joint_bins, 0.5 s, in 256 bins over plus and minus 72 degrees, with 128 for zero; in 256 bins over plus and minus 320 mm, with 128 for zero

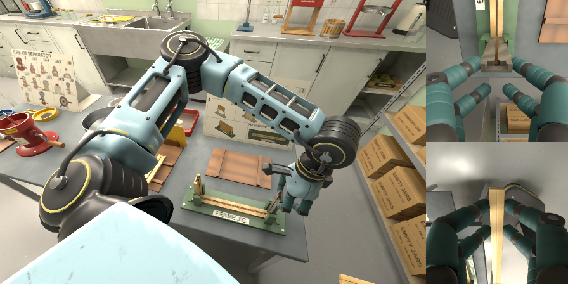R joints 94 72 -82 126 98 -99 -156, 381 -262 204, 0 0 -100, -86 -51 0, 12, tips 19 -14 131, 19 14 131, -19 14 131, -19 -14 131. L joints 109 28 -106 115 -78 77 114, 380 46 158, 0 0 -100, 86 51 1, 30, tips 19 22 131, 19 -24 131, -19 -15 129, -19 15 129. Torso joints 636. Base. Head 45 47. Camera 110 55 576, 48 48 -73, 71 -71 0

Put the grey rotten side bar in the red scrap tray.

128 128 128 128 128 128 128 0 128 128 128 128 128 128 128 128 128 128 128 128 140 137 141 125 145 147 117 34 128 128 128 128 128 128 128 128 128 128 128 128 128 128 128 128 128 128
